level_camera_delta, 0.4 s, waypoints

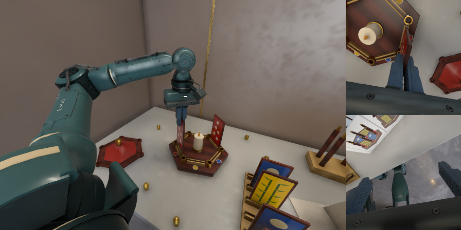R 383 252 -33, 0 100 -1, 71 0 -71, 110. L 28 255 405, 0 100 1, -96 0 -29, 4. Base. Head 45 29. Camera 431, 0 49 87, 100 0 0

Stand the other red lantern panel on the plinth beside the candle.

R500500500 L511509508492500512496 B500500500
